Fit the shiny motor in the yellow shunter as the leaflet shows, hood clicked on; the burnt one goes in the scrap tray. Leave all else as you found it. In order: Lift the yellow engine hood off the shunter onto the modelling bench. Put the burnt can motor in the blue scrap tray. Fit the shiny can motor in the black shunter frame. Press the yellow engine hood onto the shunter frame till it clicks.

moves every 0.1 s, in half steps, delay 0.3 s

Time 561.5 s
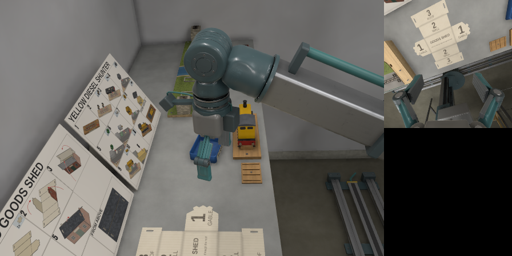C535 R501618387499600501541499591096e524571380

hold
B502500500
B506500501
B512500503
B519500505
B525500506
B531499507
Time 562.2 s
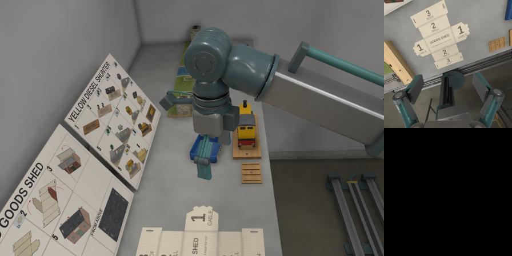C535 R501618388499600502541499591096e524571382

B536499508
B542500509
B547499510
B552498512
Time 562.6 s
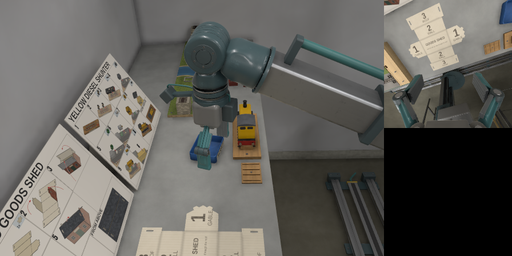C535 R501618397499600502539499592096e524571391

B556497513
B559497513
B563496514
B566495515
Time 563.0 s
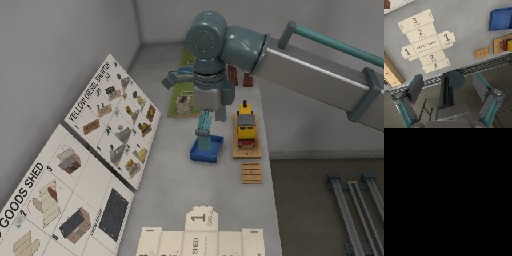C535 R501618413499600502535499593096e524571408

B569494516
B571493516
B572493516
B573491516
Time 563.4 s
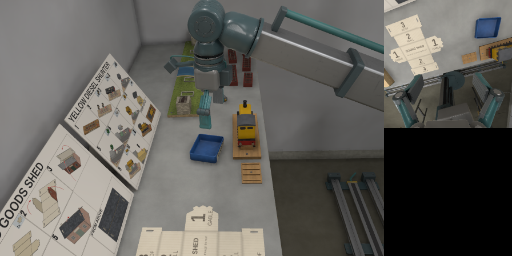C535 R502618433499600502531499595096e525571429

B574490516
B574490517
B572488517
B570487516
